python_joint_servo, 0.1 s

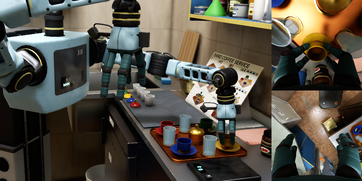R joints 149 52 -123 99 125 -102 -50, 423 -266 334, 0 0 -100, 0 100 0, 112, tips 19 -66 131, 19 66 131, -19 66 131, -19 -66 131. L joints 73 31 -71 64 -112 86 124, 621 226 50, 14 1 -99, -6 100 0, 34, tips 19 25 131, 19 -25 131, -19 -26 131, -19 25 131. Torso joints 734. Base. Camera 709 -939 526, -35 90 -27, 93 37 3
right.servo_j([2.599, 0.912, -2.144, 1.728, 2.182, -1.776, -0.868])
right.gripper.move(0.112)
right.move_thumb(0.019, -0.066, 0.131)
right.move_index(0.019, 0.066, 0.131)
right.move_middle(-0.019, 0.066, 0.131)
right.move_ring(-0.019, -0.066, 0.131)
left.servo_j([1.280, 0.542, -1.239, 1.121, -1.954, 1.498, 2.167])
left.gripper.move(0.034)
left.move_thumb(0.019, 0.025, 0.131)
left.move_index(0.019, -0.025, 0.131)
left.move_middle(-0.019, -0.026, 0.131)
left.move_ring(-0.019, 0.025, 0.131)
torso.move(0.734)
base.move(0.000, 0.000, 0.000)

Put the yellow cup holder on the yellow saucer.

right.servo_j([2.598, 0.911, -2.144, 1.727, 2.182, -1.776, -0.869])
left.servo_j([1.280, 0.540, -1.239, 1.115, -1.953, 1.496, 2.154])
left.gripper.move(0.019)
left.move_thumb(0.019, 0.019, 0.130)
left.move_index(0.020, -0.016, 0.129)
left.move_middle(-0.018, -0.016, 0.129)
left.move_ring(-0.018, 0.016, 0.129)
